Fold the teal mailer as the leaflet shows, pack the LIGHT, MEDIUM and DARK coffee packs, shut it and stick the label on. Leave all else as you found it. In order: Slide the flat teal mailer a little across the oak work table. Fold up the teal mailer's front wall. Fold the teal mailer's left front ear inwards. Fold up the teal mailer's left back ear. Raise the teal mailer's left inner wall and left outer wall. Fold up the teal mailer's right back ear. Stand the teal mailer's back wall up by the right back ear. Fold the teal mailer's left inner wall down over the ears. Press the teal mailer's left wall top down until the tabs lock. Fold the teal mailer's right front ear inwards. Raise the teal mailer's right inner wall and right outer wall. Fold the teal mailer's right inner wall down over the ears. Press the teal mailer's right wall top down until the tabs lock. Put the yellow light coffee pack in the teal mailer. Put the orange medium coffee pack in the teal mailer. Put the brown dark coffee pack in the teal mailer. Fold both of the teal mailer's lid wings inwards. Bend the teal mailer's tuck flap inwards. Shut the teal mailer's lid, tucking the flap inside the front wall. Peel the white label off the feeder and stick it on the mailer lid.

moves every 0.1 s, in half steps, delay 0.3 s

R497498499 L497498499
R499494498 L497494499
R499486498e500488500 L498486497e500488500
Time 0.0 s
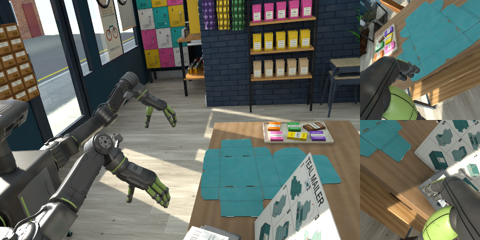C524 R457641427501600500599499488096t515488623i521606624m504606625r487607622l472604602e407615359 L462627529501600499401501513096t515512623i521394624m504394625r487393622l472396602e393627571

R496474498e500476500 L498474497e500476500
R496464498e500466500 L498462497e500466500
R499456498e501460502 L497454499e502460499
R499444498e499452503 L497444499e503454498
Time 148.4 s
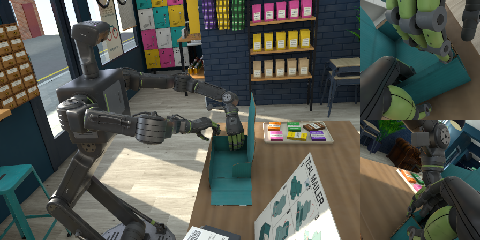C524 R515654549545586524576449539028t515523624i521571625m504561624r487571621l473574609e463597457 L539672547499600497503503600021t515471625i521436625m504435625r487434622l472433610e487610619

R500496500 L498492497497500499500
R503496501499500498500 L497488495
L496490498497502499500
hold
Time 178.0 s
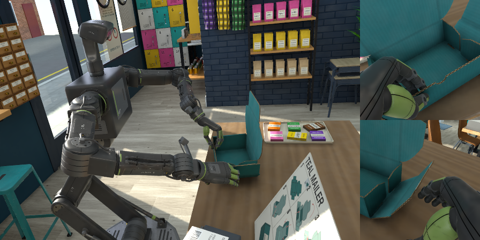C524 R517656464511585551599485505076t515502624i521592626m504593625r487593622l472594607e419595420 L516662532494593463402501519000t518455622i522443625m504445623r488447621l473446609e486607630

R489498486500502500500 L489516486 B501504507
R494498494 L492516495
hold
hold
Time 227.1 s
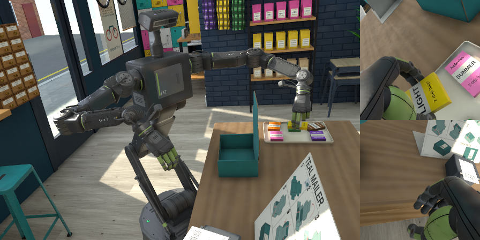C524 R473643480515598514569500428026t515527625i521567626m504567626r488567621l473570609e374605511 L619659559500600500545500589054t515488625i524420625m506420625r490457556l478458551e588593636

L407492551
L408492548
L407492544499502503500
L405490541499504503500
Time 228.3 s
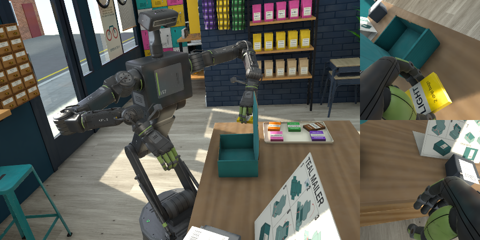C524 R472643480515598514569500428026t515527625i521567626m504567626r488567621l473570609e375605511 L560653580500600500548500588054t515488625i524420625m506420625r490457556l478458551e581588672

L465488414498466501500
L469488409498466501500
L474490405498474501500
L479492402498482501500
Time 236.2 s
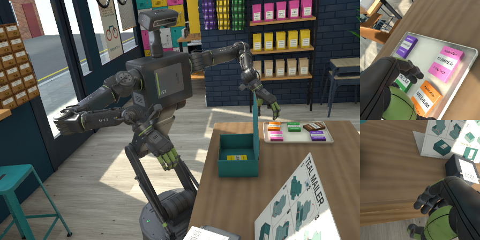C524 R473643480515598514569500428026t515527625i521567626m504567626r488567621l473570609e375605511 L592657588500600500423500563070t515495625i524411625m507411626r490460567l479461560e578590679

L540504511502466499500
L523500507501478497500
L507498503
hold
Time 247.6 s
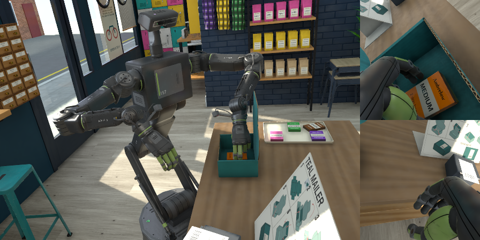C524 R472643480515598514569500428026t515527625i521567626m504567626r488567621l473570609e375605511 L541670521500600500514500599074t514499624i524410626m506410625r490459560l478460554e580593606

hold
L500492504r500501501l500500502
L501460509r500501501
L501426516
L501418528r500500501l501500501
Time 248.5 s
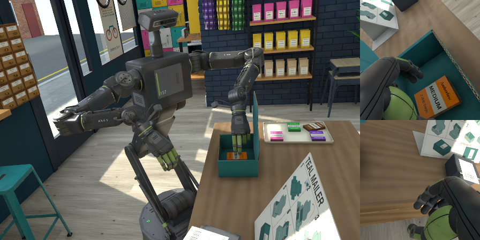C524 R472643479515598515569500428026t515527625i521567626m504567626r488567621l473570609e374605511 L541658524500600500514500599072t515497624i524410626m506410625r490460566l478461559e582586611

L509490598503506501500
L513498603500510500500
L515502604500516500500
L519504602501524502500
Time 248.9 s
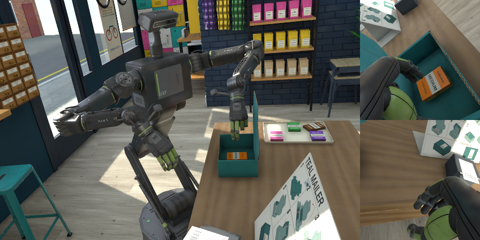C524 R472643480515598515569500428026t515527625i521567626m504567626r488567621l473570609e375606511 L542650539500600500516500599072t515497624i524410626m506410625r490460566l479461560e586580625

L524506598503530501500e491508610
L532506589503534501500e485514604
L542508578501532502500i500499500e479516591
L556510564501522502500
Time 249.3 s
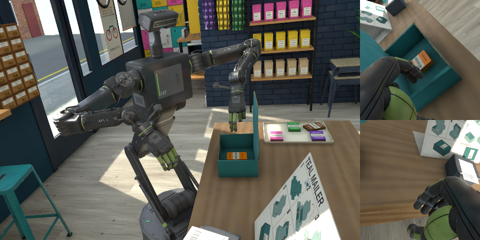C524 R472643480515598514569500428026t515527625i521567626m504567626r488567621l473570609e375605511 L546650563500600499530500595072t515497624i524410626m506410625r490460566l479461560e586583655

L570508548
L584510532502504499500
L593510520
L598506509502494499500
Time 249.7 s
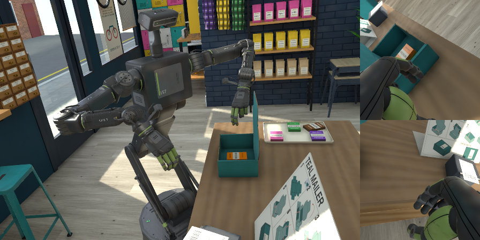C524 R473643480515598514569500428026t515527625i521567626m504567626r488567621l473570609e375605511 L556652579499600499548501588073t515497624i524409626m506410625r490460566l479461560e581587672

L600506506502486499500
L602506500499480498500
L601506496499476498500
L600504494501474497500
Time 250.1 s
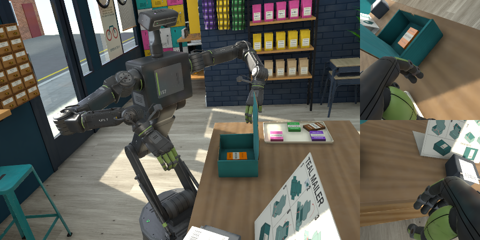C524 R473643480515598514569500428026t515527625i521567626m504567626r488567621l473570609e375605511 L573654582499600500547500588073t515497624i524409626m506410625r490460566l479461560e580589674

L601502491501474497500e511494469
L601504491500472500500e512492466
L601504491499472498500e513494461
L601502491501472497500
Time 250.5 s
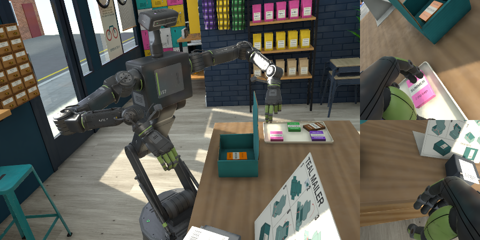C524 R473643480515598514569500428026t515527625i521567626m504567626r488567621l473570609e375605511 L596656582500600500531500595073t515497624i524409626m506410625r490460566l479461560e581589672

L601500491501474497500
L601502491499474498500
L601504491499472498500
L601504491502472499500
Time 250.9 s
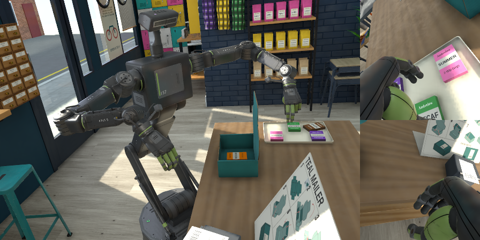C524 R473643480515598514569500428026t515527625i521567626m504567626r488567621l473570609e375605511 L618657580500600500511500599073t515497624i524409626m506410625r490460566l479461560e584588663

L593502491501474497500
L558500494499484498500
hold
hold
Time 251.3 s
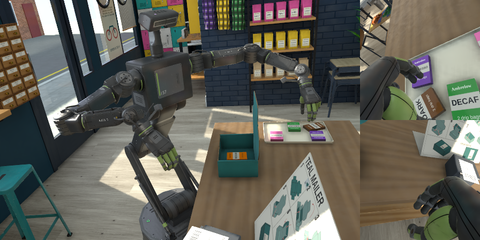C524 R473643480515598514569500428026t515527625i521567626m504567626r488567621l473570609e375605511 L640658578499600500491500600073t515497624i524409626m506410625r490460566l479461560e587590650

hold
L498498501
hold
L498516501m500499500
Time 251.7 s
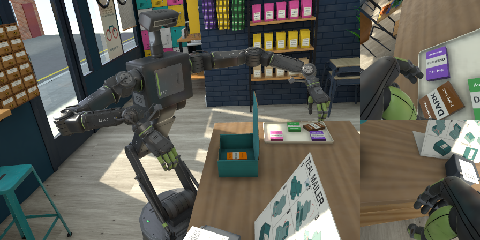C524 R473643480515598514569500428026t515527625i521567626m504567626r488567621l473570609e374605511 L648658577500600500484500599073t515497624i524409626m506410625r490460566l479461560e588593644

L499546503500498500500
L499560503
L498550501
L498536501
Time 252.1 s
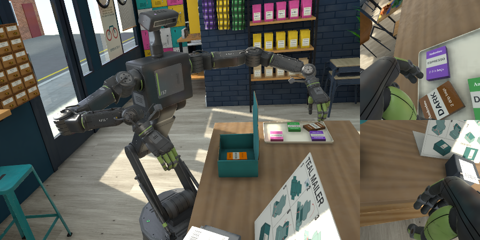C524 R473643480515598514569500428026t515527625i521567626m504567626r488567621l473570609e375605511 L648661577500600500484500599073t515497624i524409626m506410625r490460566l479461560e588595642

L498528501
L498520501
hold
hold
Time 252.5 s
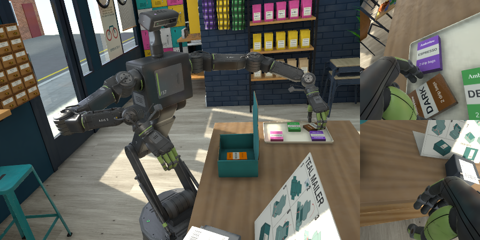C524 R473643480515598514569500428026t515527625i521567626m504567626r488567621l473570609e375605511 L648671577499600500483500599073t515497624i524409626m506409625r490460566l479461560e587600640

hold
hold
Lt500495500i500504500m500505501
hold
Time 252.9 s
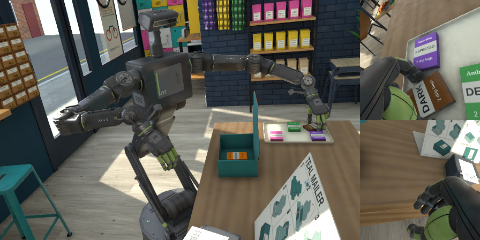C524 R472643480515598514569500428026t515527625i521567626m504567626r488567621l473570609e375605511 L648673577500600499483501599073t515497624i524409626m506410625r490460566l479461560e587602639

Li500504500m500505500
Lt500496500i500504500m500505500
Lt500496500i500505500m500505500
Lt500496500m500505500
Lt500496500i500505500m500505500
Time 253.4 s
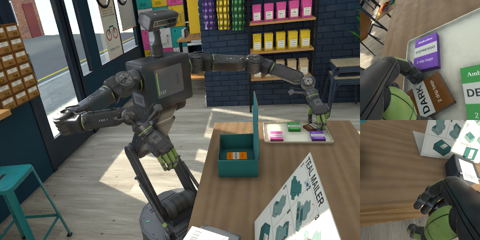C524 R472643480515598514569500428026t515527625i521567626m504567626r488567621l473570609e375605511 L648673577500600499483501599066t515493624i524413626m506412625r490460566l479461560e587602639

Lt500496500i500505500m500505500
Lt500496500m500505500
Lt500501500i500505500m500500501
Lt500498500i500501500m500501500
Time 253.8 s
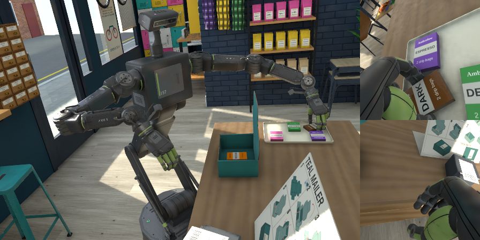C524 R472643480515598514569500428026t515527625i521567626m504567626r488567621l473570609e375605511 L648673577500600499483501599058t515489624i524416625m506417625r490460566l479461560e587602639

Lt500493500i500502500m500502500r500500498l500500498
Lt500490499i499503499m500504499r500500497
Ll501500497
L498496504t500491499i499505499m500505499r500500497
L498486504i500505500r500500497l501500497
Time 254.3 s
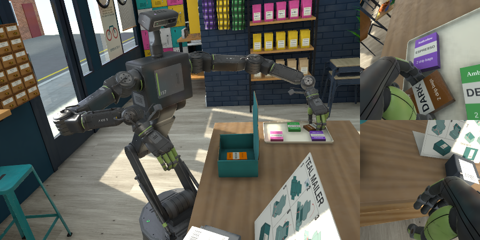C524 R472643480515598514569500428026t515527625i521567626m504567626r488567621l473570609e375605511 L648673577500600499483501599055t515488625i524418626m506418625r490460565l479461559e587602639

L499468503
L498450501r500500497l500500498
L497440502r500500497l500500498
L497440502
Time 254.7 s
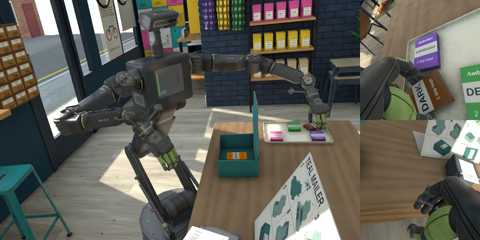C524 R473643480515598514569500428026t515527625i521567626m504567626r488567621l473570609e375605511 L648672577500600500483500599054t515487624i524419625m507419625r490460562l479460556e587601640

L498454501500498500500r500499497l500499498
L498476501
hold
Lt501491500r499499499l500499499
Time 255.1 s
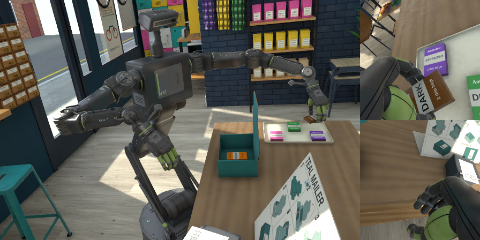C524 R473643480515598514569500428026t515527625i521567626m504567626r488567621l473570609e374605511 L648660577500600500483500599054t515487624i524419625m507419625r491460559l479460553e588595643

hold
hold
Lt501491499r500499499l500499499
L496496498
hold
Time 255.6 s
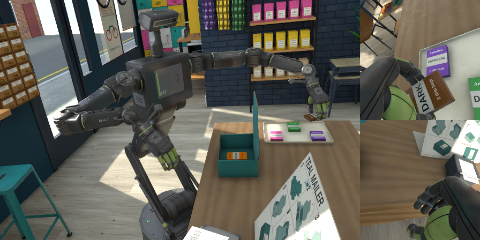C524 R473643480515598514569500428026t515527625i521567626m504567626r488567621l473570609e375605511 L648659577500600500482500598054t515487625i524419625m507419625r490459557l478459552e588594644

hold
hold
L454496505500512500500e499480536
L409494510500524500500
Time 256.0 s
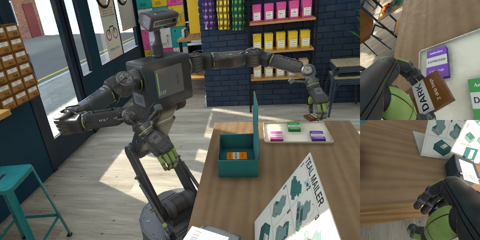C524 R473643480515598514569500428026t515527625i521567626m504567626r488567621l473570609e375605511 L648659577500600500482500598054t515487624i524419625m507419625r490458556l478458551e588594644

L391492514500528500500
L390492512500528500500
L391492511500528500500
L393494510500530500500
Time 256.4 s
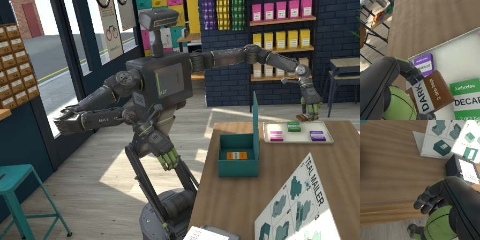C524 R473643480515598514569500428026t515527625i521567626m504567626r488567621l473570609e374605511 L636659578500600500493500600054t515487624i524419625m507419625r490458556l478458551e587591652

L393494510499530503500
L393492510499528503500
L393492510501528502500
L391492511500528500500
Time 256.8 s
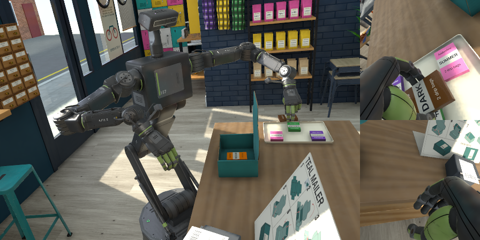C524 R473643480515598514569500428026t515527625i521567626m504567626r488567621l473570609e375605511 L613658580501600500515500599054t515487624i524419625m507419625r490458556l478458551e584589665

L392492509500528500500
L394490508499528503500
Re502500499 L395488502499522503500e497494507
L396488499501514502500e500492500
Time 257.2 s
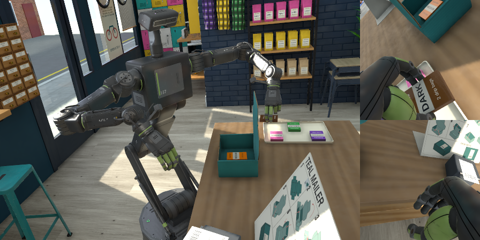C524 R473643480515598514569500428026t515527625i521567626m504567626r488567621l473570609e375605511 L590656582501600500535500594054t515487624i524419625m507419625r490458556l478458551e581590673

L399484490500508500500e504494491
L406484478e510492475
L417484465500496500500e517486456
L428484453500490500500
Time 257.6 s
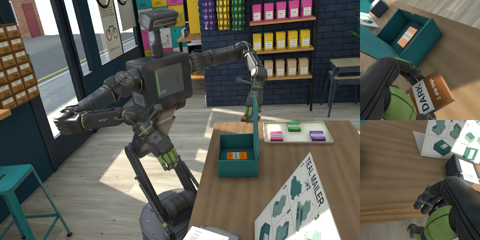C524 R473643480515598514569500428026t515527625i521567626m504567626r488567621l473570609e375605511 L567654582500600500548500588054t515487624i524419625m507419625r490458556l478458551e580589674

L442484435498480501500
L456486419498470501500
L465488411498464501500
L472490407498464501500
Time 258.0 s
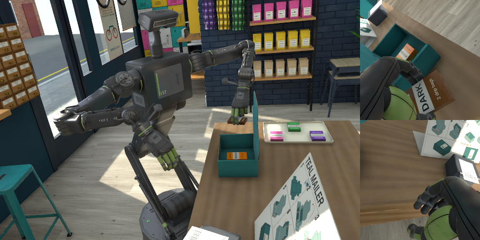C524 R472643480515598514569500428026t515527625i521567626m504567626r488567621l473570609e375605511 L549651571501600500542500591054t515487624i524419625m507419625r490458556l478458551e585585661

L477492403498474501500
L482494400498484501500e491490388
L488500401e486492398
L490508409498494501500e481498410
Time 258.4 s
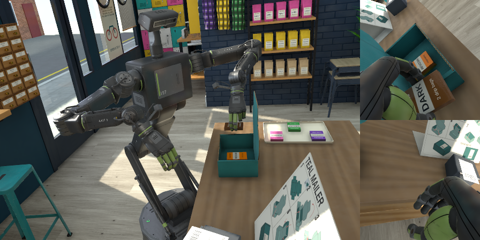C524 R472643480515598514569500428026t515527625i521567626m504567626r488567621l473570609e375605511 L544649553500600500522500598054t515487624i524419625m507419625r490458556l478458551e587583643

L493518422500494500500e481510425
L496526434499496498500
L497536450
L499542465
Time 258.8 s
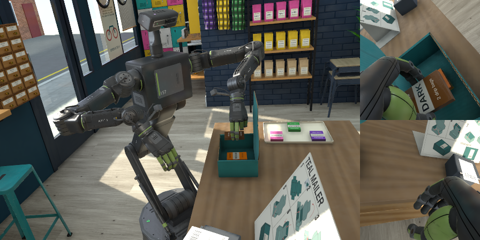C524 R472644479515598515569500428026t515527625i521567626m504567626r488567621l473570609e375605511 L541651532499600500516500599054t515487624i524419625m507419625r490458556l478458551e585581621

L502544480
L502544492
L501536497
L499526503
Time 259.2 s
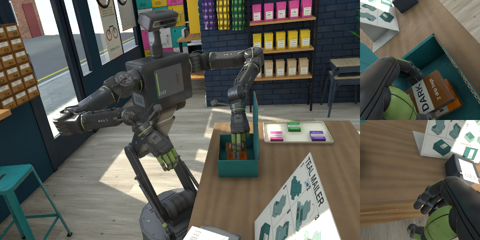C524 R472643479515598514569500428026t515527625i521567626m504567626r488567621l473570609e374605511 L541659522500600501514499599054t515487624i524419625m507419625r490458556l478458551e581586609

L499514503
hold
hold
hold
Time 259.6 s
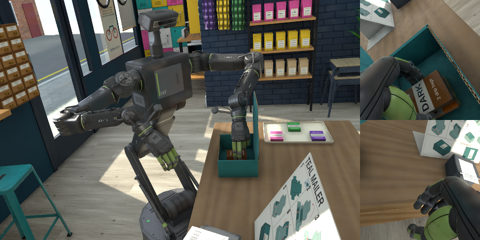C524 R472643480515598514569500428026t515527625i521567626m504567626r488567621l473570609e374605511 L541666521500600500514500599054t515487624i524419625m507419625r490458556l478458551e580592607

hold
L502498503
L503498505
hold
L502498503
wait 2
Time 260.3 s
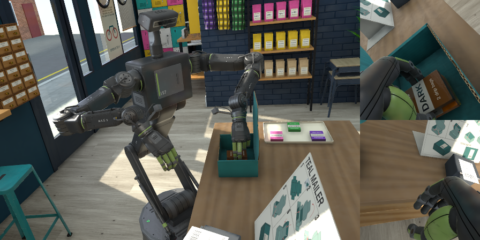C524 R472643479515598514569500428026t515527625i521567626m504567626r488567621l473570609e374605511 L541667521500600500514500599054t515487624i524419625m507419625r490458556l478458551e581592607

Lt500493500i500503500m500504500r500499500
Lt500498500i500501500m500501500r500499500
Lt500501500i500499500m500499500r500501500
Lt500503500i500497500m500497500r500501500
Lt500505500i500495500m500495500
Lt500509500i500492500m500491500r500501504l501502502
Lt500507500m500494500l500501503
Lt500504500r500501507l500501504
Li500499500l500501503
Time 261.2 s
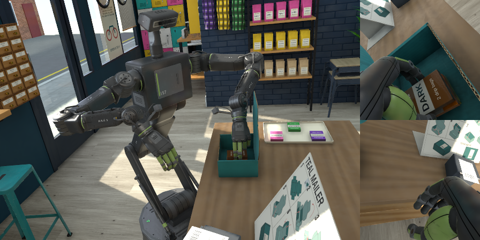C524 R472643480515598514569500428026t515527625i521567626m504567626r488567621l473570609e375605511 L541667521500600500514500599060t515490625i524416625m507416625r490458556l478458551e581592607

Lr500500504l501503504
Lr500500502l501502503
Lr500500502l500501504
Lr500500502l500500502
